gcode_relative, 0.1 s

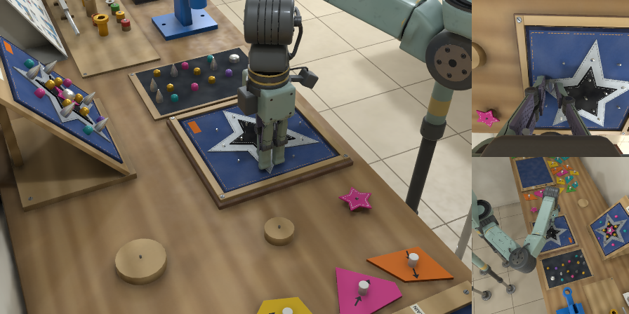R 602 -35 33, 0 0 -100, -1 -100 0, 19. Base. Camera 979 637 681, -32 -69 -65, -90 44 -2

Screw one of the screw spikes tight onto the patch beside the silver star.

G91 G1 X0.4 Y-0.9 Z-0.9 A-0.2 B-0.2 C12.4 S18.8
